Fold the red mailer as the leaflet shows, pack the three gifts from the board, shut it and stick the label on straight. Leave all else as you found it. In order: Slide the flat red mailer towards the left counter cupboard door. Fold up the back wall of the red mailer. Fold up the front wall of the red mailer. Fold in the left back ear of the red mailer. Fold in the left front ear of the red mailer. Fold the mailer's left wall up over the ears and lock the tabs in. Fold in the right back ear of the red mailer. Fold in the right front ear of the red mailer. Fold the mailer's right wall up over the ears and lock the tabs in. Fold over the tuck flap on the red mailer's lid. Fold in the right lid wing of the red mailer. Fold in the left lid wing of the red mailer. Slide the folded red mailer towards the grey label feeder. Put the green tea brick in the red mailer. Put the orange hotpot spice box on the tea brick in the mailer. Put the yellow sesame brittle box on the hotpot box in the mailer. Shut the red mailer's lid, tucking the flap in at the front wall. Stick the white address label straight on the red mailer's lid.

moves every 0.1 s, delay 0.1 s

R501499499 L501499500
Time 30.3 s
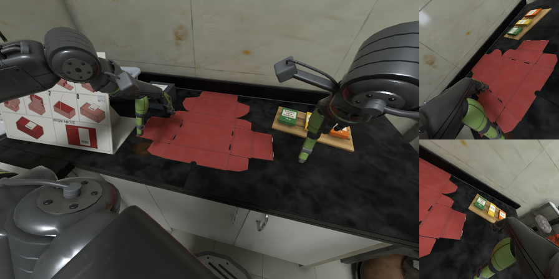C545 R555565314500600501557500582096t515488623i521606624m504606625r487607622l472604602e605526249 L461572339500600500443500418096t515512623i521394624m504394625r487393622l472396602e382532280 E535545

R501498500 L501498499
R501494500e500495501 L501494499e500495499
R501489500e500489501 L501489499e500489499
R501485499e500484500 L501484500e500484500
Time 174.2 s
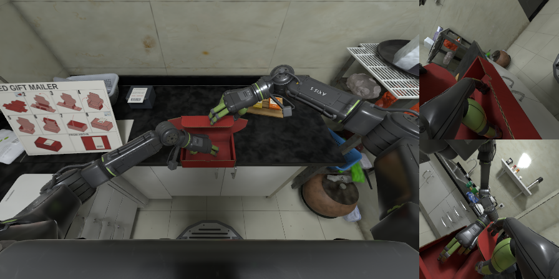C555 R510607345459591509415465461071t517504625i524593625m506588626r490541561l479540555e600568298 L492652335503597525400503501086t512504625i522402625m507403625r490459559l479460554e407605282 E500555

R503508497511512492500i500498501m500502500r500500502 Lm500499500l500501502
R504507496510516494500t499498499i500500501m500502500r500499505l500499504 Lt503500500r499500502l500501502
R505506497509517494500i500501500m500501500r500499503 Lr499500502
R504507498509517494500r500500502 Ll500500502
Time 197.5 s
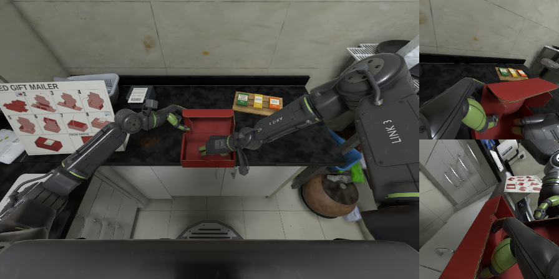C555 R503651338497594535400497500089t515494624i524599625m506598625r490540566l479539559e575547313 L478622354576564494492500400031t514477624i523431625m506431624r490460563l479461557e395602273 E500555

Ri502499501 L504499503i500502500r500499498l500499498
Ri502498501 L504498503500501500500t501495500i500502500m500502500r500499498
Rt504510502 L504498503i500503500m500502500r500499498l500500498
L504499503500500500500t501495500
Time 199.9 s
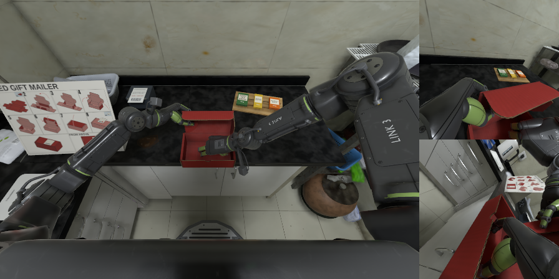C555 R503651337498594535400497500089t515494624i524600625m506598625r490540566l479539559e574547313 L481621354576564493491500400004t515462623i523443624m506444624r490457557l478458552e396603274 E500555

L497501498t500501500i500498500m500498500
L496501499t500503500i500496500m500497500
L497501499t500499499i500500499m500501499
Rt505510502i502496501 L498500499t500500499i500499500m500499499
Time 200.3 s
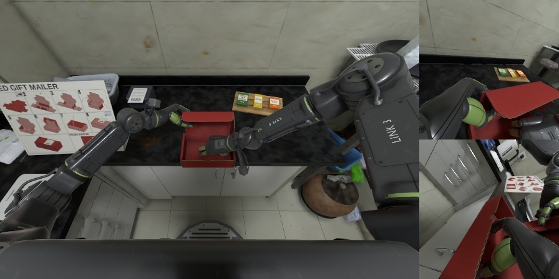C555 R503651338497594535400497500089t515495624i524599626m506598625r490540566l479539559e575547313 L480621353576565494491500400011t515466623i523439624m506440624r490457556l478458551e395602273 E500555

L498500499t500506500i500493500m500492500r500501502l500501501
L496500499t500510501i500491501m500490501r500503503l500501503
L494500499t500513501i500490501m500489501r500502506
L494500499t500511501i500495501m500494501r500500504l501501505
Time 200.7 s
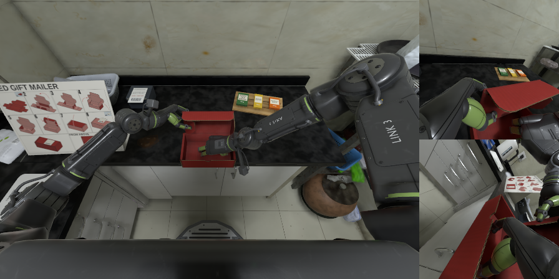C555 R503651338497594535400497500089t515494625i524599626m506598625r490540566l479539559e575547313 L478621353576565494491500400031t515476624i523430625m506430625r490460560l478459553e394602272 E500555

Ri502496500 L495500499t500511500i500496500m500496500r500500503
L495500499r500500502l500500503
L495500500t501507499i500496500m500496500r500500502l500500502
Rt505510502 L495500500r500500502
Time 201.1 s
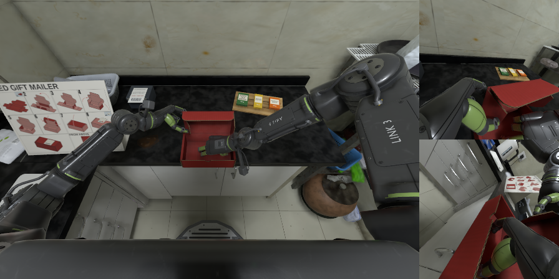C555 R503651338497594535400497500090t515494624i524599625m506598625r490540566l479539559e575547313 L476621352576564493491500400046t515487624i523426625m506426625r490460564l478460558e392601271 E500555

L494500500t501503500i500496500m500496500r500500502
L492500501t500498501r500500502l501500501
L491500502t500499501i500496500m500496500
L491500503t500498500l501501501
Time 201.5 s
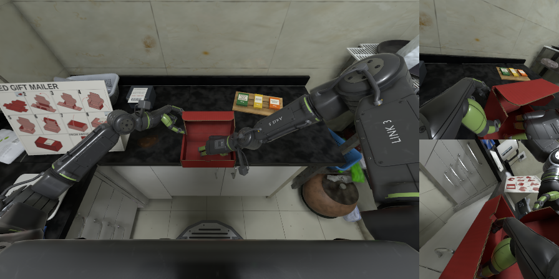C555 R503651338497594535400497500090t515494624i524599625m506598625r490540566l479539559e575547313 L472621352576565494491500400052t515488624i523421625m506421625r490460566l479460559e390600270 E500555

Rt505510501 L491500503t500502500i500496500m500496500
Ri502496502 L491500503t500502500
L484499500
L471499495
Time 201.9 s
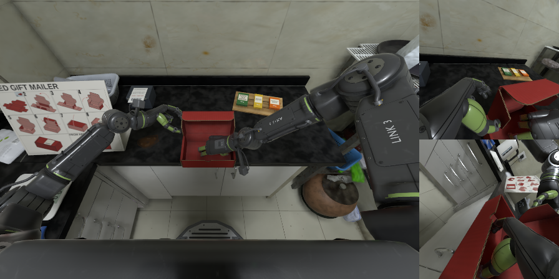C555 R503651338497594535400497500089t515494624i524599626m506598625r490540566l479539559e575548313 L467621352576565493491500400057t515489624i524418625m506417625r490460566l479461560e388598268 E500555

Ri501496501 L469498493
L483498496
L496500499
Rt505511502i502496500
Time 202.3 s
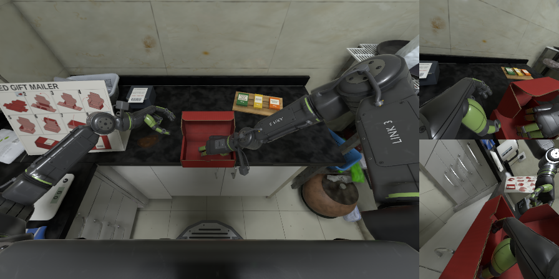C555 R503651338497594535400497500090t515494624i523598626m506598625r490540566l479539559e576548313 L459620350576565494491500400057t515489624i524417625m506417625r490460566l479461560e383595264 E500555

hold
R502503499 L501498495
R502484499 L500493481
R500466496t501514500i500487500m500489500 L500489469
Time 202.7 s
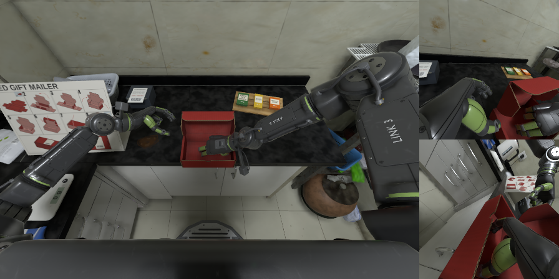C555 R503649336498594534400498500080t518502625i525596626m506598625r490540566l479539559e575544311 L459619346576565493492499400057t515489624i524417625m506417625r490460566l479461560e381593259 E500555

R500457490501502500500t497508499i499489500m500488500 L501487463
R504463485t496507499i499490500m500488500 L501487462
R510474487500502499500t498510500i499488500m500488500 L501488464
R520483491500503499500t499503500i499494500m500492500e518487490 L501491472500500500500
